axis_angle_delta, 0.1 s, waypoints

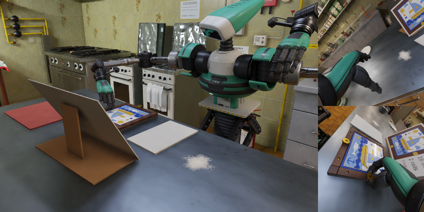R 489 -415 49, 0 2 -100, 29 96 2, 18, tips 14 31 124, 24 63 126, 6 64 126, -10 40 65, -21 39 58. L 380 365 307, 16 0 -99, -99 0 -16, 96, tips 15 12 123, 21 -106 124, 4 -106 125, -13 -107 122, -28 -104 102. Base. Camera 1163 598 468, -68 -65 -34, -69 72 -1

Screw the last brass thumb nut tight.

right position: -0.1 0.1 0.1; rotation: 0.00 -0.02 -1.00 36.4; gripper: 0.3; thumb: 0.4 2.2 -0.9; index: -0.2 -1.4 -0.5; middle: -0.1 -1.5 -0.7; ring: 0.0 0.0 -0.4; little: 0.1 0.0 -0.3
left position: 0.0 0.1 0.1; rotation: -0.18 0.92 0.34 0.8
base: 0.0 0.0 0.0
